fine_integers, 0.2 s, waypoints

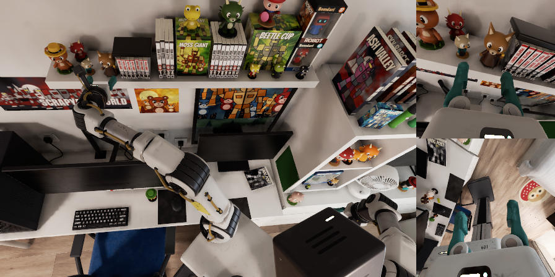R 384 -177 608, 0 0 -100, 0 -100 0, 72. L 102 751 870, 67 68 -31, 71 -70 0, 58. Camera -142 179 1474, 44 25 -86, 63 -77 10
38415,-17699,60811,-31416,-2,20,7200,10224,75061,86959,-20570,-8595,-14934,5800

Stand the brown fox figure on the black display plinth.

38445,-17668,60806,-31407,-1,22,7200,12237,76860,85229,-20555,-8590,-14921,5800
